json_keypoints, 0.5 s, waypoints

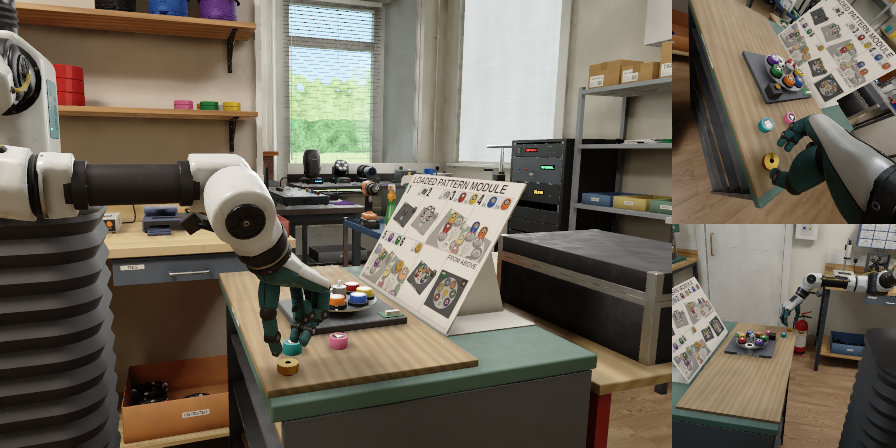R 419 -478 61, 0 0 -100, 80 60 0, 34, tips 15 22 124, 23 71 125, 6 71 126, -10 40 66, -22 39 60. Base. Camera 260 -1112 317, 33 93 -14, 94 -34 1
{"arm": {"points": [418.6, -478.1, 180.9, 397.1, -494.6, 60.9, 440.0, -462.0, 60.8], "thumb": [14.9, 22.3, 124.0], "index": [23.4, 71.2, 125.5], "middle": [6.4, 71.2, 125.7], "ring": [-9.7, 40.1, 66.2], "little": [-21.6, 39.0, 59.8]}, "base": [0.0, 0.0, 0.000]}

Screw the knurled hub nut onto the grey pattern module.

{"arm": {"points": [416.5, -477.5, 154.3, 397.4, -492.1, 34.3, 435.4, -463.3, 34.2], "thumb": [14.9, 26.2, 125.0], "index": [23.4, 65.0, 125.6], "middle": [6.4, 65.2, 125.7], "ring": [-9.7, 40.1, 66.5], "little": [-21.5, 39.0, 59.9]}, "base": [-0.1, 0.0, 0.000]}
